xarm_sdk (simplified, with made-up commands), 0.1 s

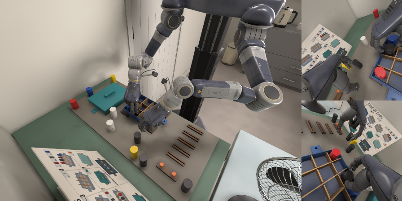R 513 -111 85, 0 1 -100, 86 50 0, 39, tips 15 19 124, 24 72 126, 6 74 126, -10 42 57, -22 42 51. L 575 41 121, -1 1 -100, -85 53 1, 55, tips 15 -12 124, 24 -82 125, 6 -82 125, -10 -40 66, -22 -39 60. Base. Camera 888 269 656, -57 -43 -70, -62 79 2
right.set_servo_cartesian([513.3, -111.3, 84.6, 179.7, -0.4, 120.2])
right.set_gripper_position(343)
right.move_thumb(15.2, 19.1, 124.2)
right.move_index(24.0, 72.0, 125.9)
right.move_middle(6.5, 73.6, 125.7)
right.move_ring(-9.8, 42.3, 56.6)
right.move_little(-22.0, 41.6, 51.1)
left.set_servo_cartesian([575.2, 41.0, 120.7, 179.3, 0.1, -122.3])
left.set_gripper_position(489)
left.move_thumb(14.6, -11.8, 124.0)
left.move_index(24.0, -82.1, 125.3)
left.move_middle(6.0, -81.9, 125.2)
left.move_ring(-10.0, -39.9, 65.8)
left.move_little(-21.6, -38.6, 59.5)
base.move(0.0, 0.0, 0.0)

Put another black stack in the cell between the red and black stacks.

right.set_servo_cartesian([512.5, -119.0, 114.8, 179.8, -0.3, 120.2])
right.set_gripper_position(460)
right.move_thumb(15.2, 13.2, 124.2)
right.move_index(23.9, 80.4, 125.8)
right.move_middle(6.5, 80.1, 125.7)
right.move_ring(-9.8, 41.7, 60.1)
right.move_little(-22.0, 40.6, 55.1)
left.set_servo_cartesian([613.4, 11.5, 104.9, 180.0, 0.2, -120.8])
left.set_gripper_position(492)
left.move_thumb(14.7, -11.5, 124.0)
left.move_index(23.9, -82.3, 125.3)
left.move_middle(5.9, -82.1, 125.2)
left.move_ring(-10.0, -39.9, 65.7)
left.move_little(-21.3, -38.6, 59.6)
